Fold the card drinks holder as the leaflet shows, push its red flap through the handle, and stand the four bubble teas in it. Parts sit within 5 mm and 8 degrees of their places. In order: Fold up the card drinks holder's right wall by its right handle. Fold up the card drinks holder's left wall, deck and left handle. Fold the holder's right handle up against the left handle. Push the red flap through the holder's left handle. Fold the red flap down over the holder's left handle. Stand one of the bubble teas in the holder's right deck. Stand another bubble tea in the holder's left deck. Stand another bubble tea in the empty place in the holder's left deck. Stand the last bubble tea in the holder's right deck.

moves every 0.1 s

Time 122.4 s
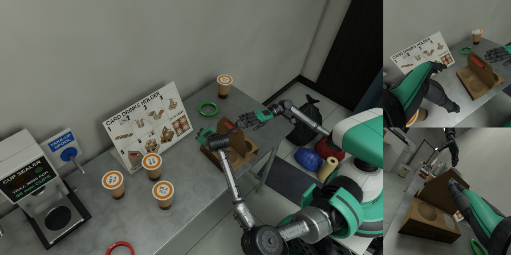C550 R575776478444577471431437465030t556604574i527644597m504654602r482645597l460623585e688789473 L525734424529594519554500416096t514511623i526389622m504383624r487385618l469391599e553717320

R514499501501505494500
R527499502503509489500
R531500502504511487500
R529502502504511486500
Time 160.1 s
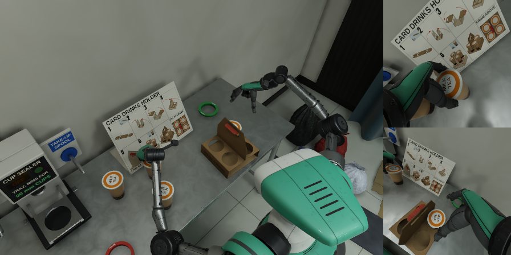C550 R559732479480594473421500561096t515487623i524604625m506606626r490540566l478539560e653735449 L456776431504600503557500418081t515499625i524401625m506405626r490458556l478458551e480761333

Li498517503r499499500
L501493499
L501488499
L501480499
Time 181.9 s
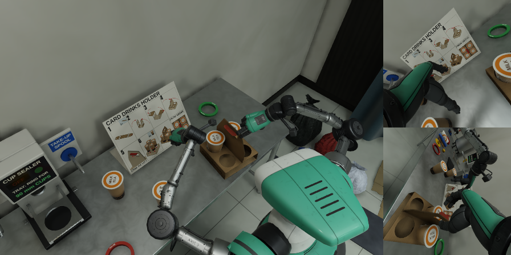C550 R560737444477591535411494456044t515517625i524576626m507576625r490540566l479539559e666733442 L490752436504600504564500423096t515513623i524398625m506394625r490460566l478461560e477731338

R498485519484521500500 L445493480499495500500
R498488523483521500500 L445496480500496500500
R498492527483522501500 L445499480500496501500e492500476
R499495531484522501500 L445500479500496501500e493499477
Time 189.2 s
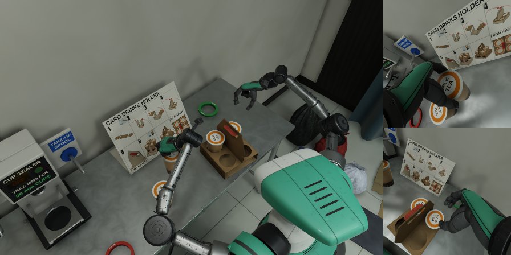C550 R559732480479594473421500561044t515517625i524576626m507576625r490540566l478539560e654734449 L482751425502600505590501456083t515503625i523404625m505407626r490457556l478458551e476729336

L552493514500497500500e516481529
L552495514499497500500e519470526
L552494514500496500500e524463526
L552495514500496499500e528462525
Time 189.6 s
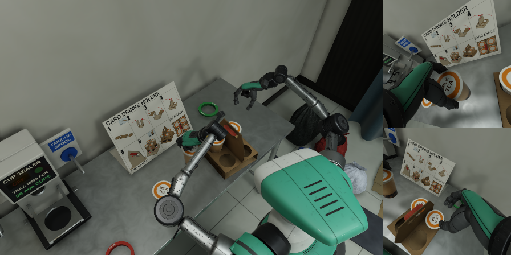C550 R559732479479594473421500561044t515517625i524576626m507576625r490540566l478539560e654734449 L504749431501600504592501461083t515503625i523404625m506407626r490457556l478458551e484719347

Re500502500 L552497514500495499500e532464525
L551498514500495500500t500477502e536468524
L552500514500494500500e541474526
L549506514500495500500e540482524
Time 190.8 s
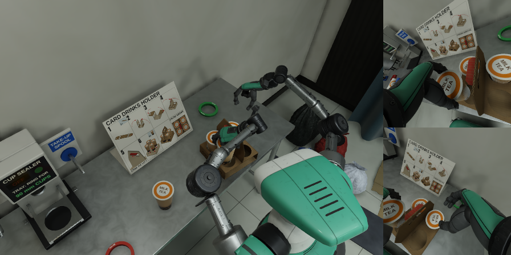C550 R559732479479594473421500561044t515517625i524576626m507576625r490540566l478539560e653734449 L540755441501600504596500471083t514504625i523404625m506407626r490457556l478458551e510705365

L500511500
L503512502
L507509504
L510506506
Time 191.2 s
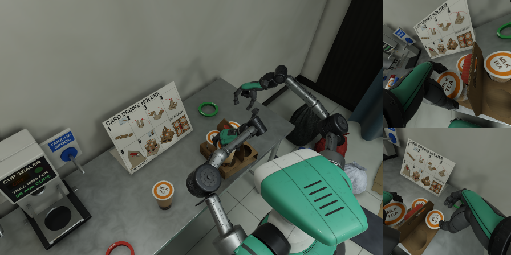C550 R559732479479594473421500561044t515517625i524576626m507576625r490540566l478539560e653734449 L541760442501600504596500471083t514504625i523404625m506407626r490457556l478458551e511708367

L510505506
L507506504
L503508501
L500509500
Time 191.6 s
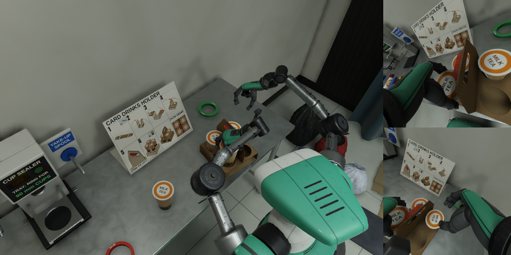C550 R559732480479594473421500561044t515517625i524576626m507576625r490540566l478539560e653734449 L544764444501600504596500471083t514504625i523404625m506407626r490457556l478458551e514710369

L500509499
L501505499
hold
hold
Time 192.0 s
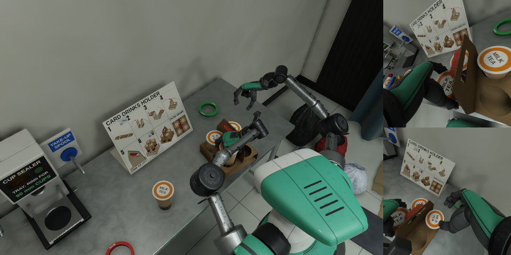C550 R559732479479594473421500561044t515517625i524576626m507576625r490540566l478539560e653734449 L544767444501600504596500471083t514504625i523404625m506407626r490457556l478458551e513711369

hold
hold
L500511499e498511503
L500523499e494524505
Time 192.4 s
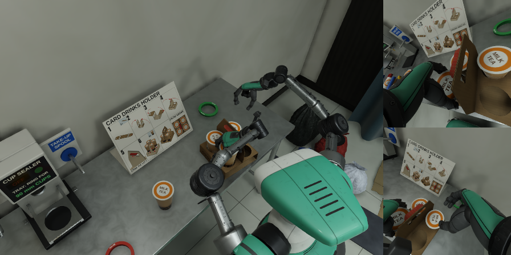C550 R559732479479594473421500561044t515517625i524576626m507576625r490540566l478539560e653734449 L544768444501600504596500471083t514504625i523404625m506407626r490457556l478458551e513713370

L500525500
L500517500
L500510499t502477502
L501507499e498510501
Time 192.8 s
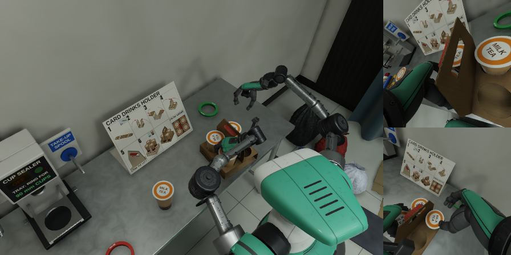C550 R559732480479594473421500561044t515517625i524576626m507576625r490540566l478539560e653734449 L544777444501600504596500471083t514504625i523404625m506407626r490457556l478458551e512719371

hold
hold
hold
hold
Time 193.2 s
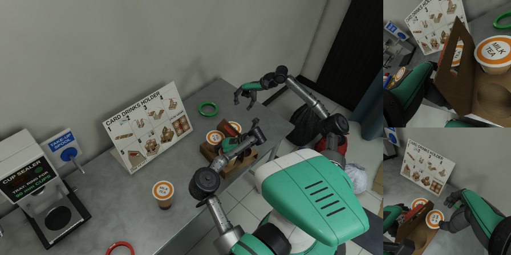C550 R559732479479594473421500561044t515517625i524576626m507576625r490540566l478539560e653734449 L544777444501600505596500471083t515504625i523404625m506407626r490457556l478458551e512721371

Lt501483502i499512502m500505500
L500500499t500494501i500504501m500502500
Lt500501500i500499500m500499500
Lt500501500m500499500
Lt500501500i500499500m500498500
L500499499t500501500i500498500m500497500
L500495500t500504499i499498501m500493500r500501501l500501501
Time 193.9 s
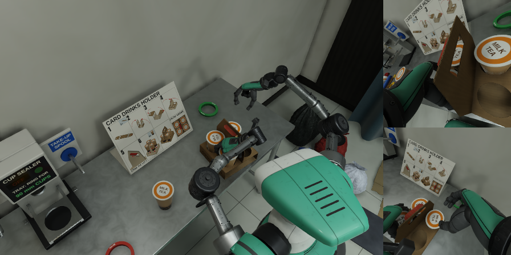C550 R559732479479594473421500561044t515517625i524576626m507576625r490540566l478539560e653734449 L544777444501600504596500471090t516508624i524401625m506405626r490457556l478458551e511721371

L499489500t500505499i500494500m500491500r500501502l500500503
L497480498r500502506l500501504
L496475496t500501500i500498499r500501504l501502506
L497482497t499499501i500499500r500501506
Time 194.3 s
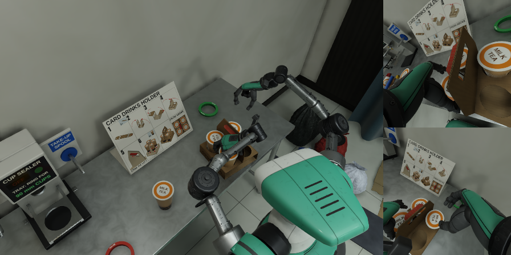C550 R559732479479594473421500561044t515517625i524576626m507576625r490540566l478539560e653734449 L543770443501600504596500471096t516512623i523397625m506396626r490459560l478459555e511718370

Lr500501505l501501502
Ll500500502
Lr500500502
Lr500500501
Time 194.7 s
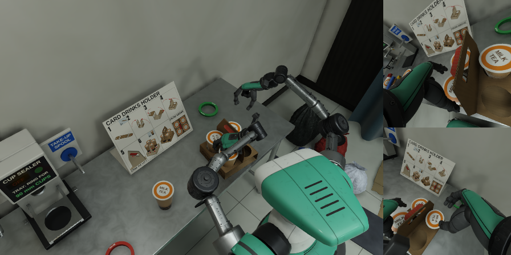C550 R559732479479594473421500561044t515517625i524576626m507576625r490540566l478539560e653734449 L543768443501600504596500471096t515511623i523396625m506396626r490460565l478460559e510718370

Ll501500501
Rt500495500i500505500m500505500 L493491494501502500500
Rt500490500i500511500m500511500 L481477485502505499500e475480478
Rt500485500i500515500m500516500 L471468477504511497500e460472463
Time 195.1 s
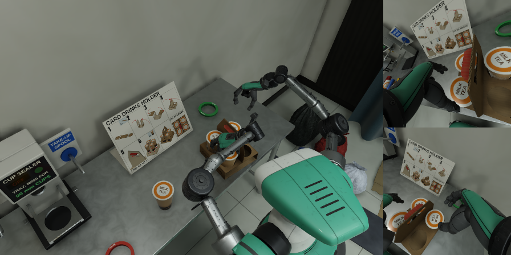C550 R559732480479594473421500561058t515511625i524583626m507583626r490540566l478539560e653734449 L538763440502600506594500466096t515511623i523396625m506396626r490460566l479460559e506714366

Rt500482500i500517500m500517500 L467469473506518495500e451481450
Rt500482499i500516500m500517500 L465473470507521494500e448494443
Rt500485498m500514500 L462478466507520494500e449509438
R489497490502497500500i500508498 L458479462506517495500e455515432
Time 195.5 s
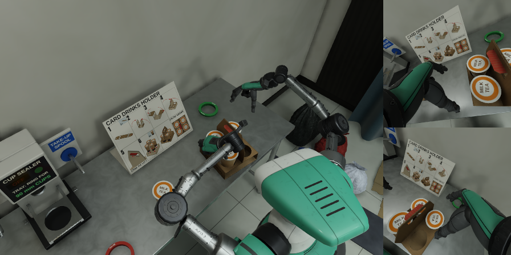C550 R559732479479594473420500561096t515490624i524602625m507604626r490540566l478539560e654734449 L523752427513598515581498441096t515511623i523396625m506396626r490460566l479460559e485710343

R471498472504491498500 L456485457504513496500e464519431
R455498457506488497500 L454487454503510497500e474516428
R449502452506488498500 L454490453503508498500e483515426
R450507450505490498500 L456492452502507498500
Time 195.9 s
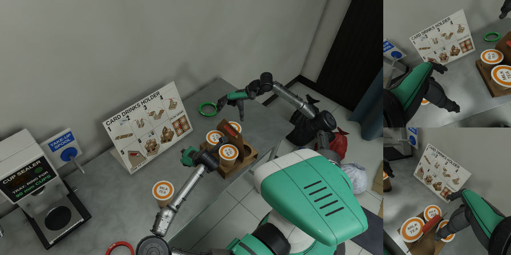C550 R541733462486596477412498547096t515488623i523602626m507606626r490540566l478539560e642734453 L504747408519597517571499430096t515511623i523396625m506396626r490460566l479460559e472718313

R451509451505491499500 L457491453502506498500
R451511452504492499500e458498504 L457492453502506498500
R451512452504492499500e456497501 L456493453502505498500
R451512452504493499500e454497498 L456493452501505499500
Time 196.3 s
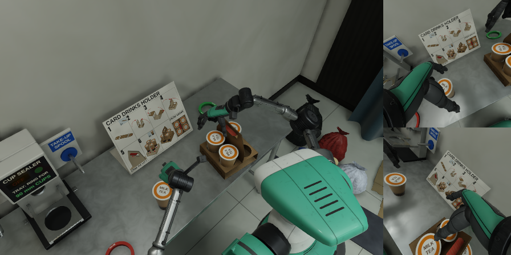C550 R520737442491598482407498536096t515488623i523602626m507606626r490540566l478539560e624734455 L486744389523596518565499424096t515511623i523396625m506396626r490460566l479460559e474726285

R451512452503494500500e452497494 L456493452501505499500
R452514453503494500500e452498491 L457495452501505499500
R452514453503493500500e451497487 L457494453502505499500
R452515453504493499500 L458494453501504499500
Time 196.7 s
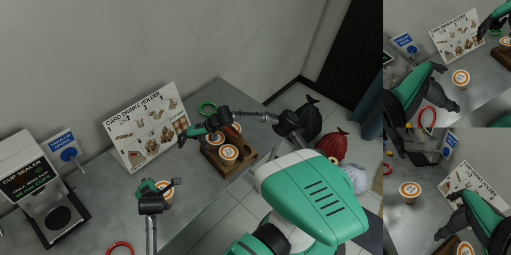C550 R500743423494599486404498527096t515488623i523602626m507606626r490540566l478539560e603732451 L468742369526595519560500420096t515511623i523396625m506396626r490460566l479460559e483730265

R451515453504492499500 L458494453501504499500
R452517453504491499500 L458495452501504499500
R452519454505490499500 L457495452501504500500
R455524456505491499500e458499467 L458495452501504500500
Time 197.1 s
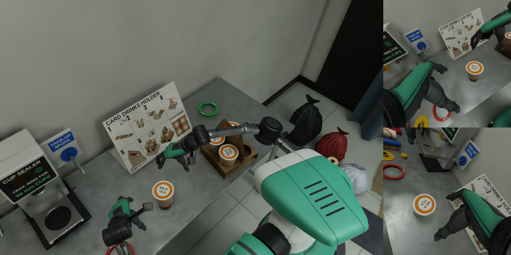C550 R480751403499600492401500514096t515488623i523602626m507606626r490540566l478539560e581731440 L450739349528594519555500417096t515511623i523396625m506396626r490460566l479460559e490733257

R458532460505492500500e463503467 L458495452
R470529471503495500500 L458495453
R485516487 L458495453
R497503499500499501500 L468496464
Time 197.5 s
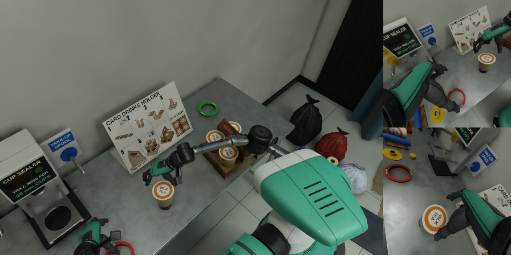C550 R469760393500600495400501508096t515488623i523602626m507606626r490540566l478539560e570733429 L432738329529594519554501416096t515511623i523396625m506396626r490460566l479460559e490733256

R501499502 L485498483
L498499497
hold
L500500500500500500500
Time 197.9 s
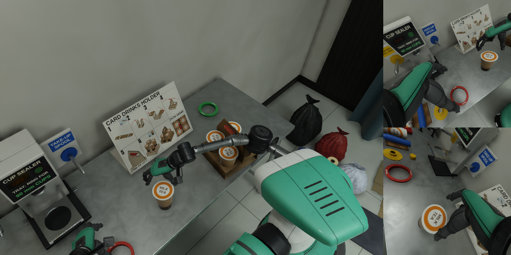C550 R470760393499600495400500507096t515488623i523602626m507606626r490540566l478539560e570733430 L431737327529594519554500416096t515511623i523396625m506396626r490460566l479460559e490732257

L500500500
hold
R502506499
R505519496
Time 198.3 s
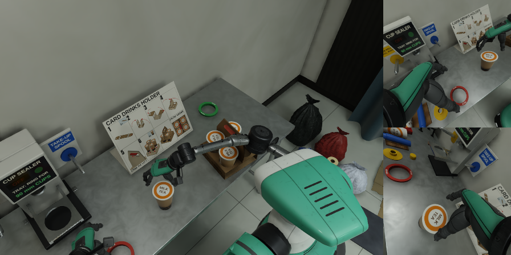C550 R470762393499600495400500507096t515488623i523602626m507606626r490540566l478539560e570733430 L431737327529594519554500416096t515511623i523396625m506396626r490460566l479460559e490732257

R505528495
R503529497
R501525499 L500499500
R501523500
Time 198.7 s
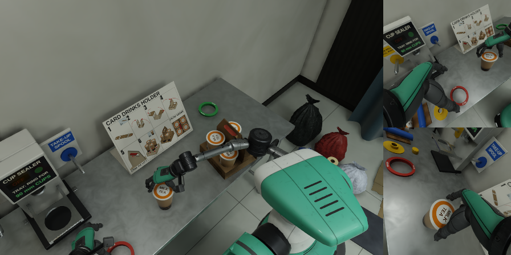C550 R471773392499600495400500508096t515488623i523602626m507606626r490540566l478539560e571739431 L431737327529594519554500416096t515511623i523396625m506396626r490460566l479460559e490732257

R501517500
R501508500
Ri500504499
hold
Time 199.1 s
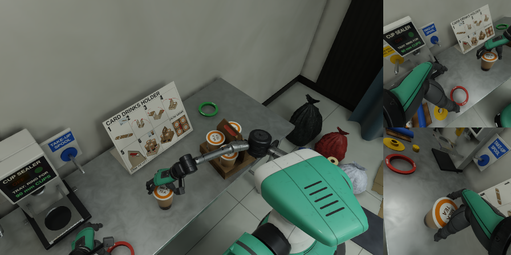C550 R471777392499600495400500508096t515487623i524605625m507606626r490540566l478539560e572742431 L431737327529594519554500416096t515511623i523396625m506396626r490460566l479460559e490732257

Ri500503499
Ri500501500
Ri500494501m500498499
R500499501i500488501m500492499
Ri500486501m500489500
R500499501t500501500i500499500m500493500
